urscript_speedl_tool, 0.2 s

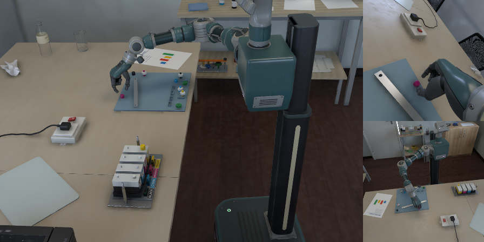R -332 963 1668, 1 100 0, -91 1 -41, 17, tips 15 24 124, 15 69 125, 7 43 74, -10 40 66, -21 39 60. Base. Camera 1768, -3 57 82, 100 5 0

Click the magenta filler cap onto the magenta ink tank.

speedl(in_tool([-0.001, 0.002, 0.031, 0.00, 0.00, 0.00]), a=5)
rq_move(210)
set_thumb([0.000, 0.000, 0.000])
set_index([0.000, 0.000, 0.000])
set_middle([0.000, 0.000, 0.000])
set_ring([0.000, 0.000, 0.000])
set_little([0.000, 0.000, 0.000])
set_base([0.000, 0.000, 0.00])
